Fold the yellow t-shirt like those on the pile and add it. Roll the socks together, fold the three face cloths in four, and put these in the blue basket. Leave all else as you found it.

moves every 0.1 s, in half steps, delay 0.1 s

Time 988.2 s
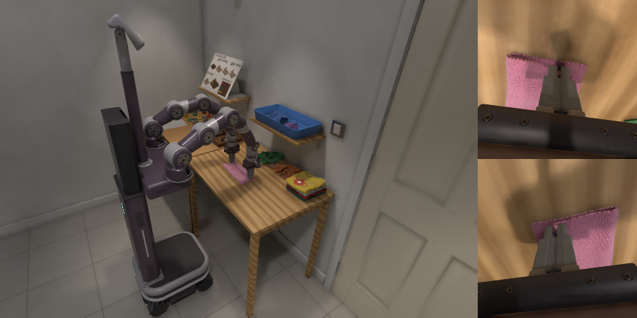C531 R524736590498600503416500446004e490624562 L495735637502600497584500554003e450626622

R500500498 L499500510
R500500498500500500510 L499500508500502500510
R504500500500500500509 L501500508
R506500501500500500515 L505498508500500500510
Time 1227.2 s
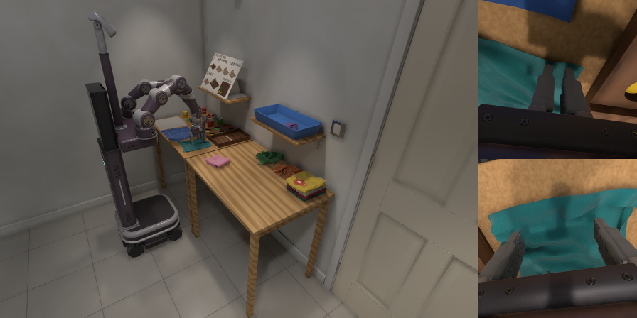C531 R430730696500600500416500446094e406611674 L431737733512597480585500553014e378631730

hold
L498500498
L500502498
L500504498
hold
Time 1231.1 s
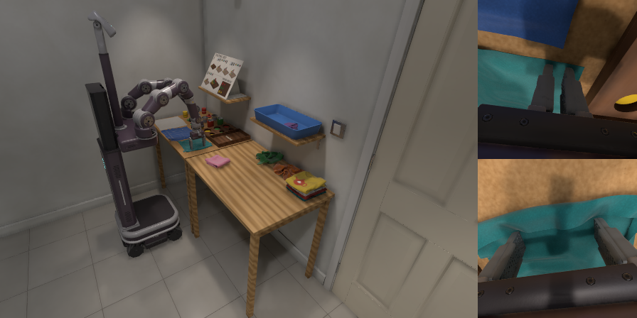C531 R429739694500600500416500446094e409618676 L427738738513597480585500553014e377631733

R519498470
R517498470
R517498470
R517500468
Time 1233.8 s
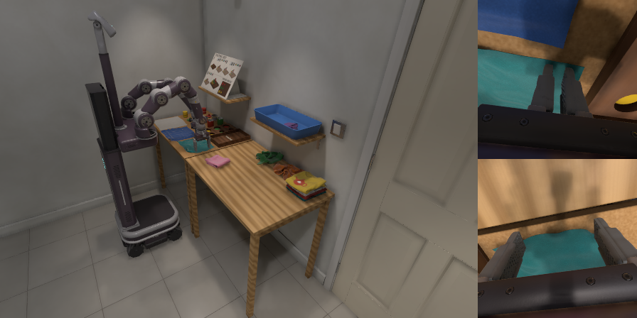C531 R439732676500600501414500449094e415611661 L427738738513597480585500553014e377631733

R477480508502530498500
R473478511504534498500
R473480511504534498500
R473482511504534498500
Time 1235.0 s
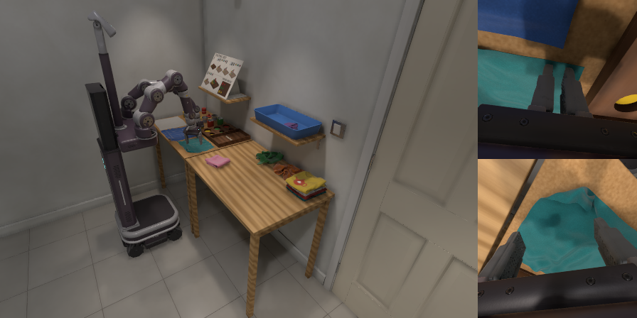C531 R424725683507600506403505523094e403602665 L427738738513597480585500553014e377631733

R472500519506534501500
R472500521506534501500
R472500523506534501500
R472502525506534501500
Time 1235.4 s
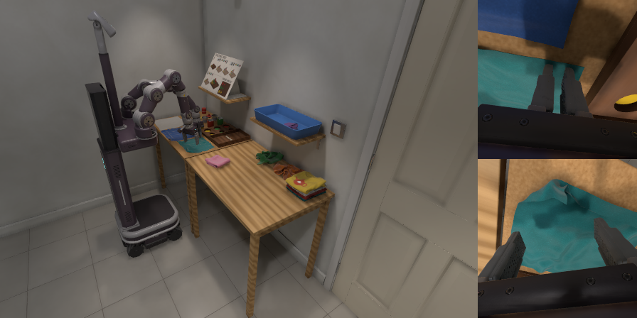C531 R419725687508599508412503548094e400602668 L427738738513597480585500553014e377631733

R471502529504534502500e476506517 Le504504502
R471500533504534500500
R470502537504534500500
R466510546502536498500
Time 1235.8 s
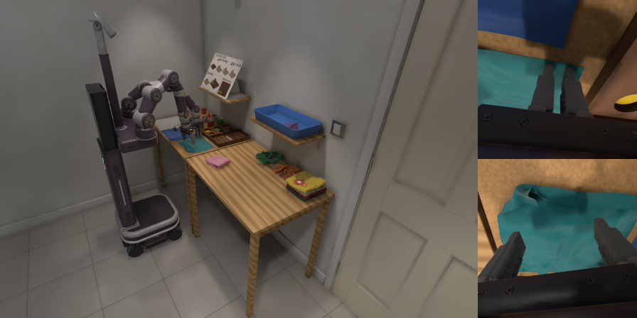C531 R413726694509599510427499569094e395602671 L427738738513597480585500553014e377630733

R463518550500534498500
R470516541500526500500
R481512528502518502500 L496506500
R491506513
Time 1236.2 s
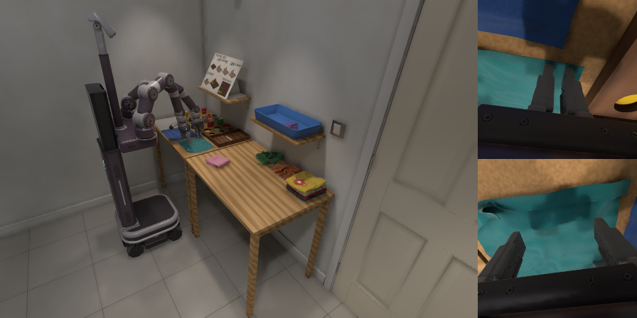C531 R407729703512599507444501583094e387608675 L427738739513597480585500553014e377631733

R496502504
R498500500500500500500
L496504500
hold
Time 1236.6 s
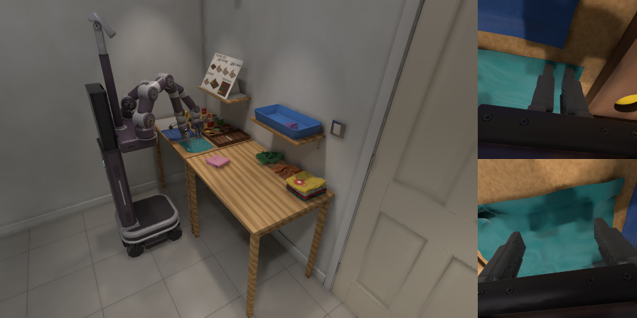C531 R406730704512599508446500584094e386609676 L427738739513597480585500553014e377631733

hold
R504502498
R510508497
R514518495
R517526492
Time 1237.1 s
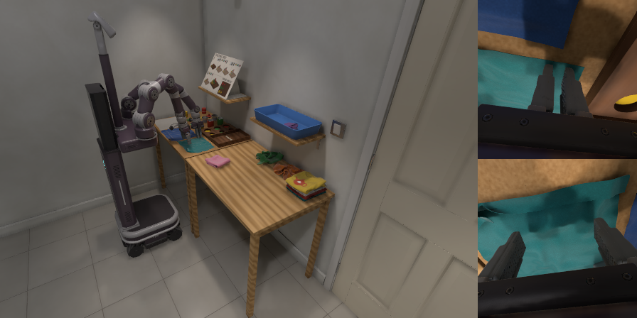C531 R408732704512599508446500584094e387610676 L427738739513597480585500553014e377631733

R517528492
R511530491498502500500
R501520492
R491508491498500502500
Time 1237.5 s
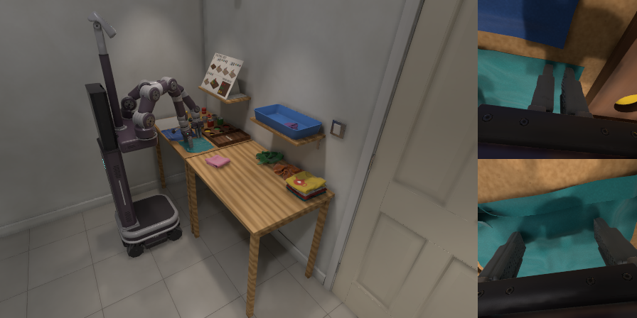C531 R411738702511599507447500585094e391615678 L427738739513597480585500553014e377631733

R487502491
R485500489498500502500
R479500486498500504500
R472500481497500506500
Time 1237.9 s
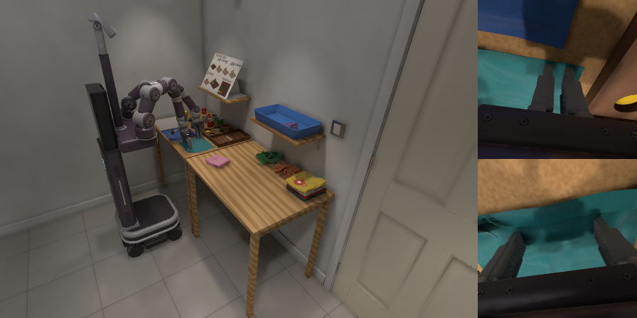C531 R408739700509599506447500585094e391616678 L427738739513597480585500553014e377631733

R468500477497500506500
R468500477496500504500
R467502475496500504500
R465502475495500507500
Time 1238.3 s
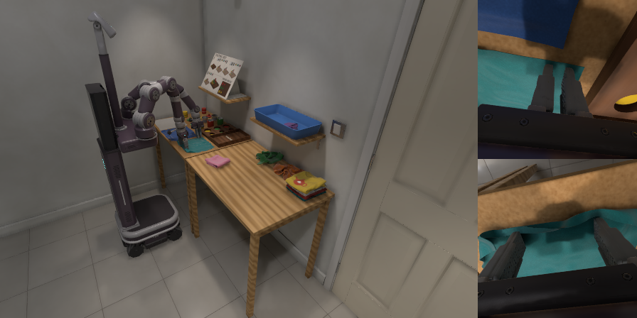C531 R402739696505600503446500584094e389614678 L427738739513597480585500553014e377631733

R467500475497500506500
R467502475497500506500
R465500475496500504500
R468496477496500502496
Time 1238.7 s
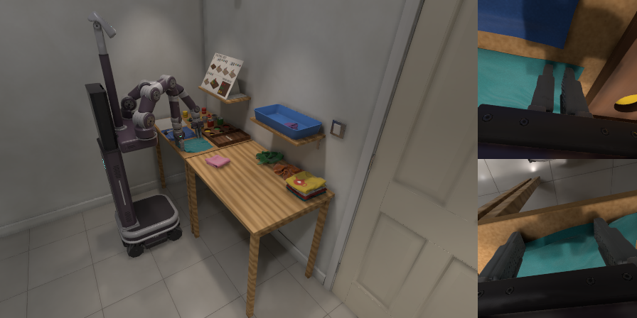C531 R395739690501600501447500585094e389613680 L427738739513597480585500553014e377631733

R480484482
R495474490500500500495
R504468496
R508466495500498500492
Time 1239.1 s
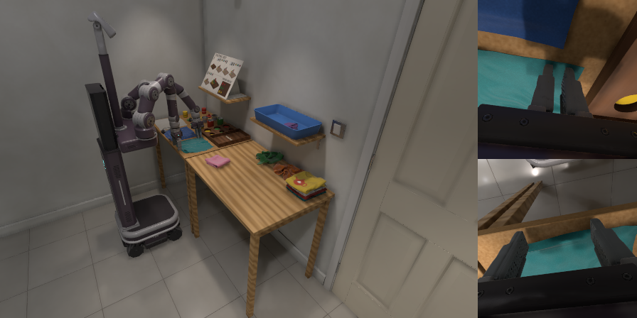C531 R392735688501600500447500585085e386609678 L427738739513597480585500553014e377631733

R510474495500494500500
R512482497498490500492
R516488500498488500500
R518490502500486500492
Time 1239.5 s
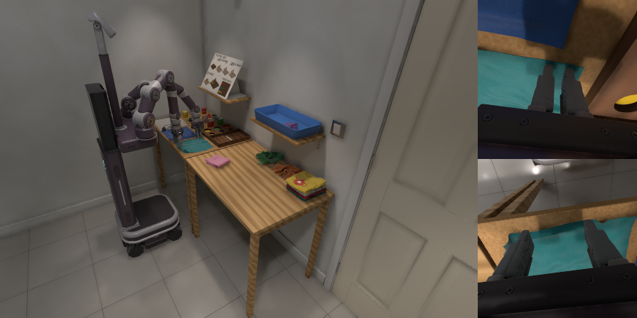C531 R394730687501600500442501582069e387604677 L427738739513597480585500553014e377631734

R522490502500488500500
R524490500500488500492
R528490501500488500500
R530492503500486500492
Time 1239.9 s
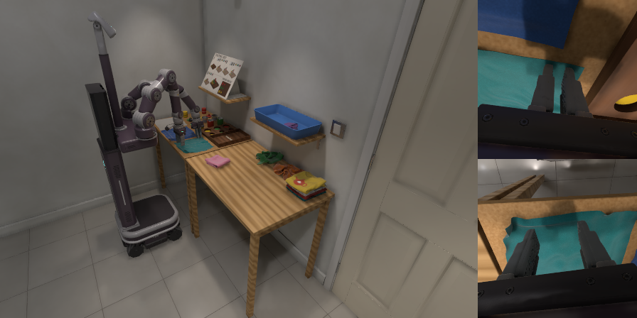C531 R399728687500600500434500576053e390602675 L427738739513597480585500553014e377631734

R532494503500486500500
R534496503500488500497
R526498503500492500500
R516498502500494498500
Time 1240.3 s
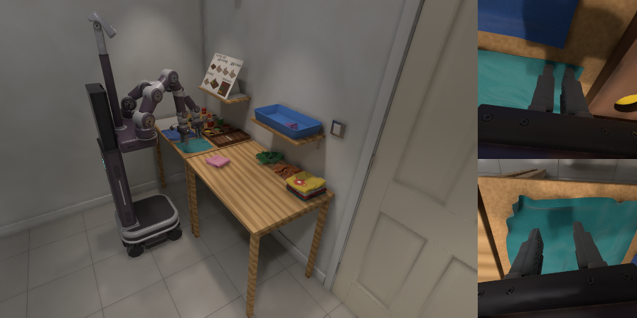C531 R407727688499600500428500569042e394602673 L427738739513597480585500553014e377631734

R508498501
hold
hold
hold
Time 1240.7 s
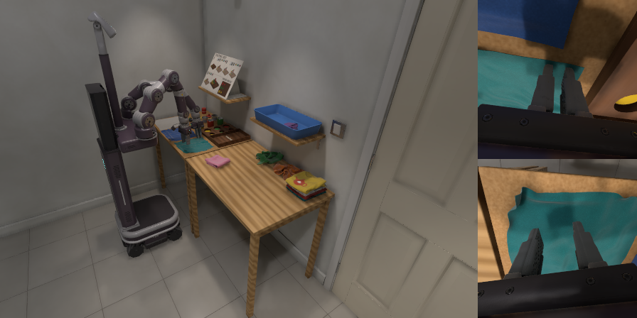C531 R409727688500600500426500568042e396603673 L427738739513597480585500553014e377631733

R498502498500502500497
R496506496500506500492
R493514495500512500500
R491520493500514500493
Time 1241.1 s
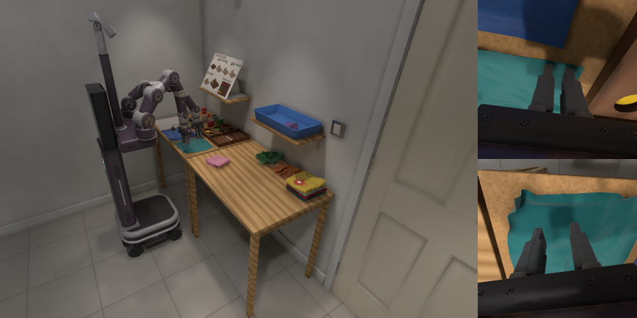C531 R408728688500600500429500570034e396603673 L427738739513597480585500553014e377631733

R493522491500516500500
R493522487500516500495
R493524487500516500500
R493524487500516500497
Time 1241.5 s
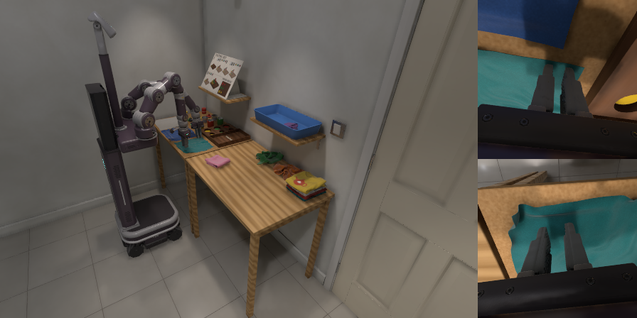C531 R407733685500600500437500578022e398607675 L427738739513597480585500553014e377631733

R496524482500514500500
R500524480502512500500
R502516480500508500500
R504506481500504500500
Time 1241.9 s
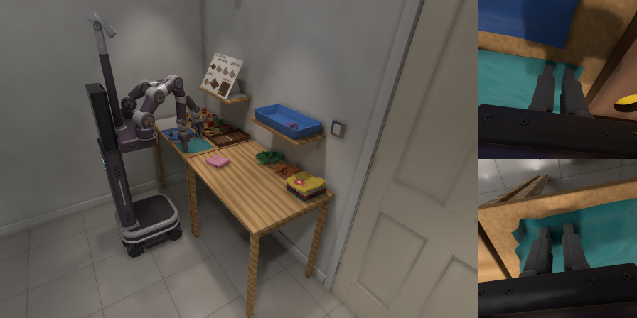C531 R406739681500600500446500584019e401611676 L427738739513597480585500553014e377631733

R506500483
R506500483
R508500479
R511500471
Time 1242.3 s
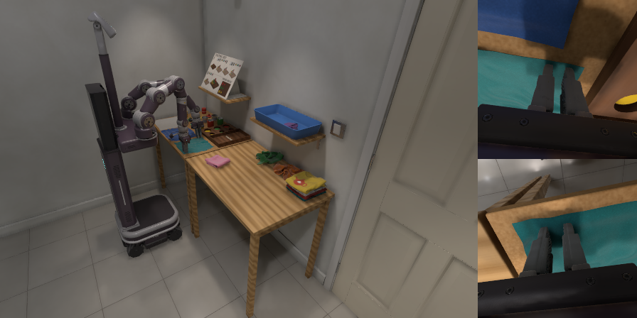C531 R408739678500600500447500585019e403612674 L427738739513597480585500553014e377631734

R515498466
R515498466
R515500466
R513500467
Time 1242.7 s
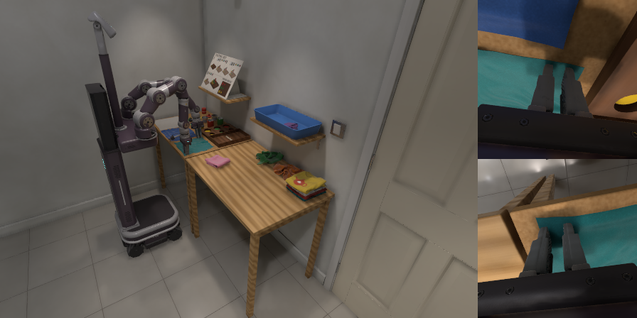C531 R411739670500600500446499584019e408612669 L427738739513597480585500553014e377631734

R513498467
R513496467
R513490471
R512482479498500498503
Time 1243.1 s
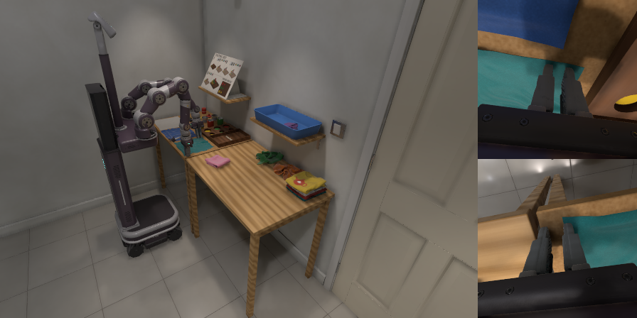C531 R414739663499600501447499584019e412612663 L427738739513597480585500553014e377631734

R509472489
R506466495500500500500
R502472498
R502480502
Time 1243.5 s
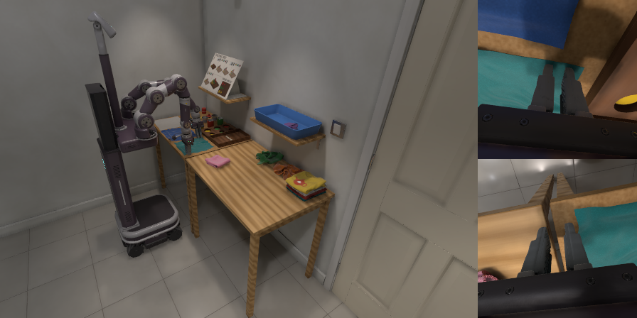C531 R416733661500600500447500584022e411607658 L427738739513597480585500553014e377631734

R500488502
Re509498507
Re511498509
Re511498509
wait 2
R508486501500498500504 L496496500
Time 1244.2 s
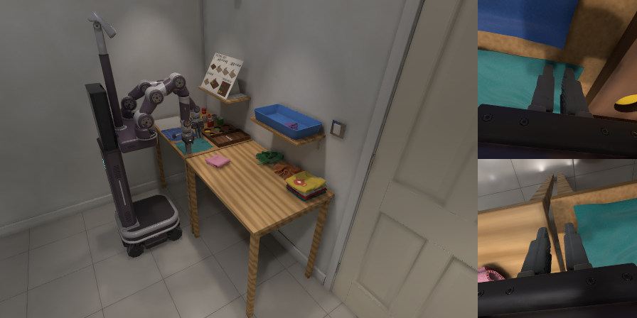C531 R417731661500600500447500585022e409605657 L427738739513597480585500553014e377631734

R517470504500494500512 L494486501
R527450507500490500500 L492464501500498502500
R531438511500488500505 L488444501502498502506
R531440513500488500500 L470430501506500503500
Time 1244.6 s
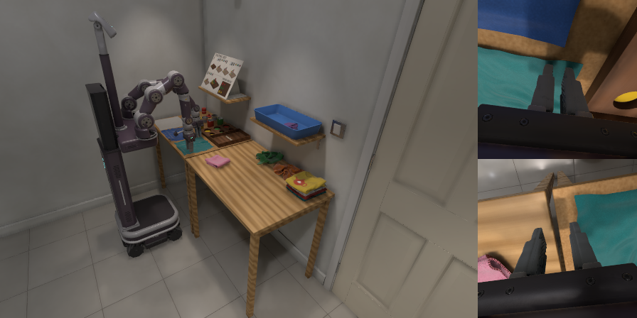C531 R420725662500600500443500582034e406600654 L426735739512597480584501554014e376627733

R529448513500488500505 L452426501511500507505
R525452512500488500500 L442424500511500509500
R523456514500488500504 L439428496511500509503
R520458514500490500500 L439430494509500509500
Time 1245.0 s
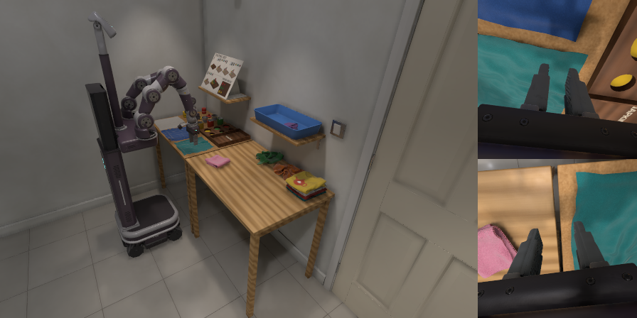C531 R427713665500600500436500577044e401593650 L418719739509599486584500554024e368612730

R520460514500490498503 L439432492509502507503
R519464512500490500500 L437432490509502507500
R517466510500492500500 L439436488507500507500
R513476509500494500500 L453452491505500506500
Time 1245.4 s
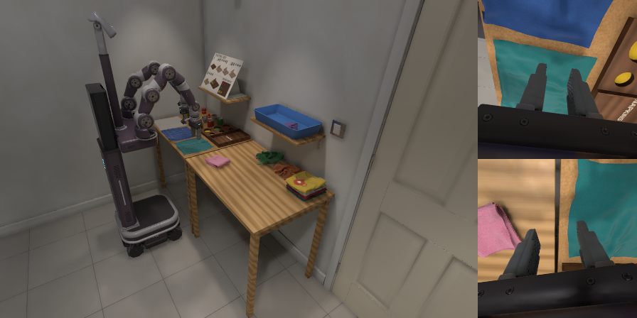C531 R432705668500600500430500571051e398590649 L404704737505600493584499554030e356598724

R507484507500496500500 L467470493505502506500
R502492504500498500500 L481486496
L494494499500500502500
hold
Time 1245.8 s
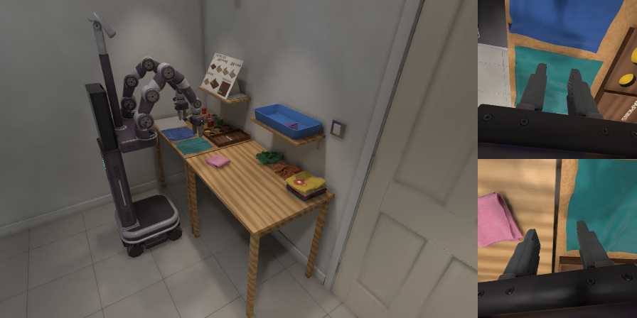C531 R434701669500600500427500569051e397589648 L397697736502600497584500554030e349592721

hold
R513500487 L491498507500500500503
R530502475502498502500 L481500516500500500506
R554508458504498504500 L469504527
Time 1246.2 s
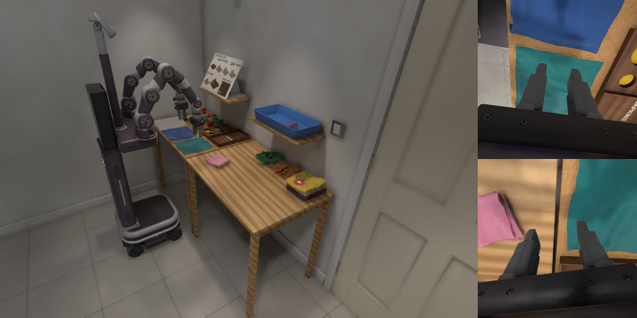C531 R435701668500600500427500569051e397589648 L396697737502600496584501554030e349592721

R573514442506500503500 L458506538
R580522436508500501500 L454506545502500500500
R578526436508498501500 L452506545502500500505
R576530440506498503500 L454508543
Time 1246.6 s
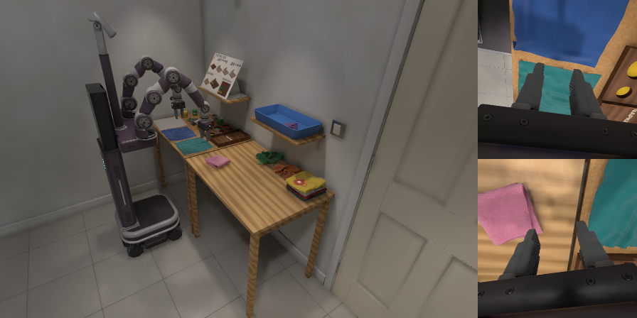C531 R450705657496600506427494568051e408594641 L389699745502600496584500554036e345591725

R575534442506498503500 L454508543
R571540443506500503500 L454510545
R567548443506500503500 L452512543
R565558445508500503500 L454512541
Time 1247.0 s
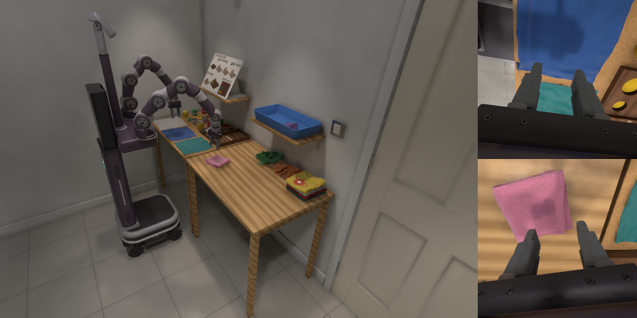C531 R466712644492599511427487566051e422606633 L379701754502600496584500554041e341591730

R561562450508500503500 L458512540
R545550463506500503500 L467510531
R528534477 L476506520
R513516489
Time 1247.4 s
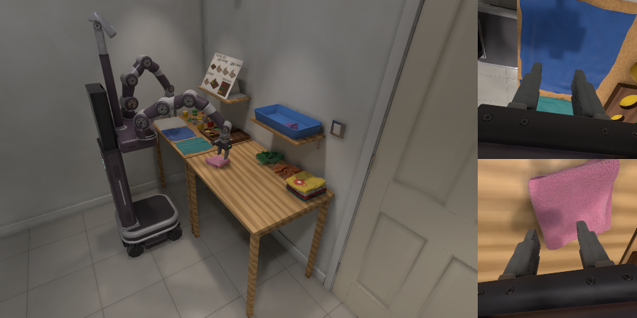C531 R479725634488598517427479565051e433623626 L371703762502600497584500554041e338592735

R502504498500500498500
R498498500 L496500502
hold
L498498500
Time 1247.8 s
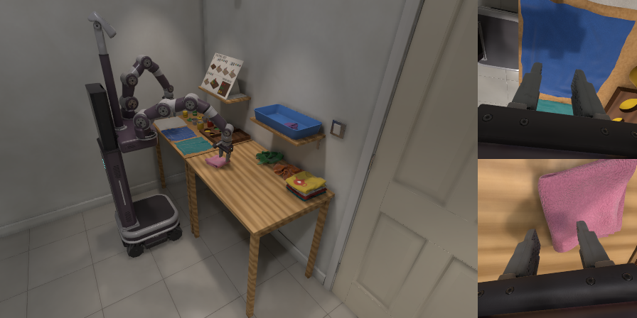C531 R481727632488598518427479565051e434626624 L369704764502600497584500554041e338592735

R498502502
R496508504
R497518506
R495526507 L498500500
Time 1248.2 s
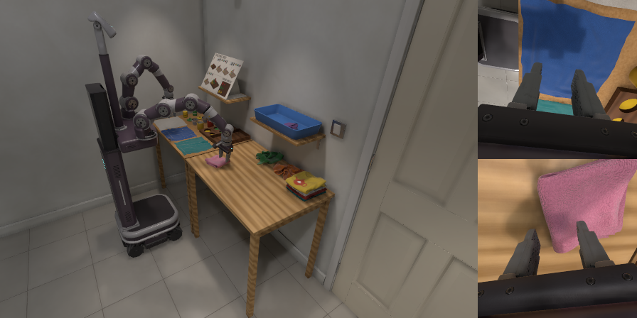C531 R480728633488598518427479565051e434627625 L369704764502600497584500554041e338592735

R494530505498502500500
R496528502498502502500
R498522500
R498512500498500500500
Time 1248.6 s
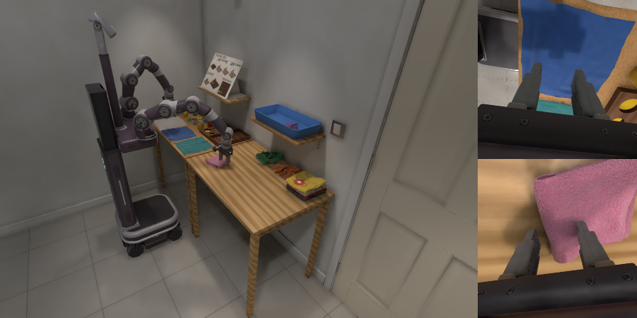C531 R480735634487598517428479566051e436632626 L369704764502600497584500554041e338592735

R496504500
hold
R498498500
hold
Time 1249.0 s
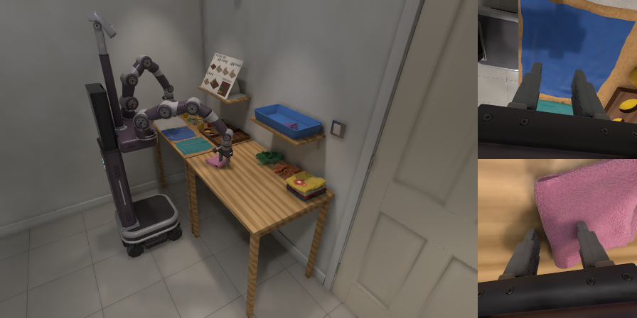C531 R480737634487598516428480566051e436633626 L369704764502600497584500554041e338592735

hold
R498500500
R498502500
R496504500
R496504500
R498504502
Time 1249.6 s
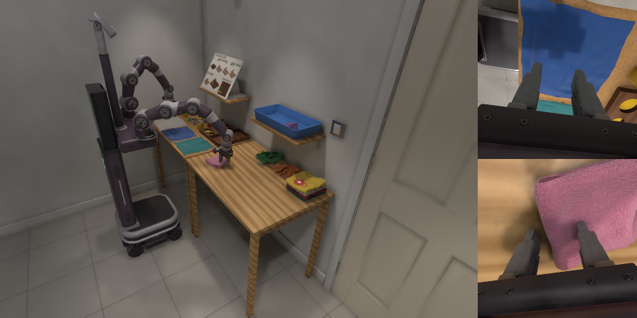C531 R480738634487598516428480566051e437634626 L369704764502600497584500554041e338592735

R498504502
R496502502
R494500503500500500497
R494500505
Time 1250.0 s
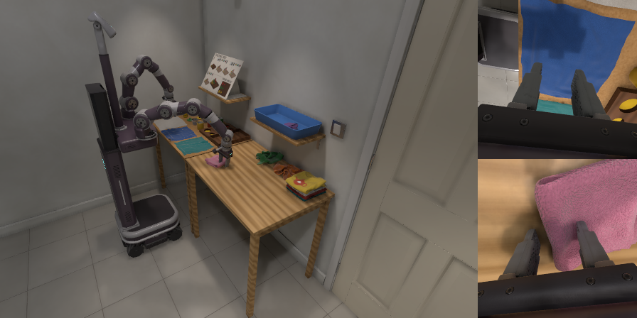C531 R480738634487598516428479566051e437634626 L369704764502600497584500554041e338592735

R494502505500500500494
R494500503
R494500503500500498496
R494502505
